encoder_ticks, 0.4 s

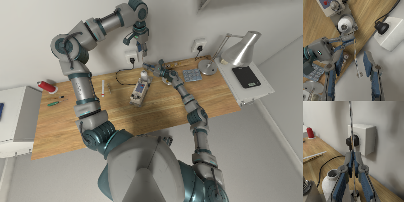R joints 74 -8 -70 51 -33 37 -90, 569 303 904, -2 100 1, 100 2 0, 3. L joints 137 42 -118 79 116 -94 9, 568 312 1025, 0 1 -100, 37 93 1, 41. Torso joints 228. Base. Camera 139 29 1502, 32 16 -93, 45 -89 0
2887,1961,1250,2628,1669,2473,1021,3,3609,2530,700,2946,3369,974,2151,41,228,0,0,2048

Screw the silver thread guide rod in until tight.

2885,1958,1252,2622,1669,2475,1017,0,3608,2530,700,2945,3369,974,2150,41,228,0,0,2048
